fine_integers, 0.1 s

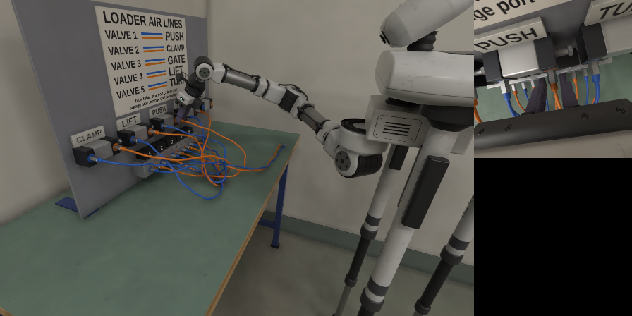R 888 -19 210, 49 1 -87, 2 -100 0, 22. Base. Camera 304 758 503, 36 -82 -44, -91 -41 2
88850,-1892,20978,-30293,-344,-8003,2242,0,0,0

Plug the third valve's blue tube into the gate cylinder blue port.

87749,-2391,22879,-30295,-342,-7999,2242,15,0,0
